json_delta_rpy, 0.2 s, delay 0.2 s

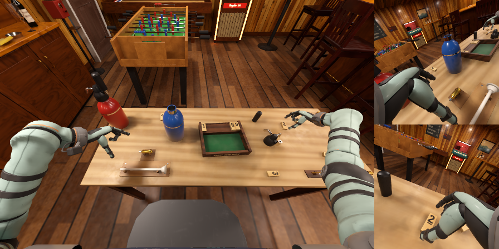R 555 -555 44, 8 41 -91, 98 -19 0, 42, tips 13 2 104, 13 76 106, 5 37 62. L 365 256 153, -13 -40 -91, -96 29 0, 61, tips 13 11 103, 13 -89 104, 5 -37 62. Base. Head 0 46. Camera 137 -1 580, 60 0 -80, 0 -100 0

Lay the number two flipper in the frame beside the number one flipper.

{"right": {"position": {"x": -0.1, "y": 0.3, "z": -9.4}}}
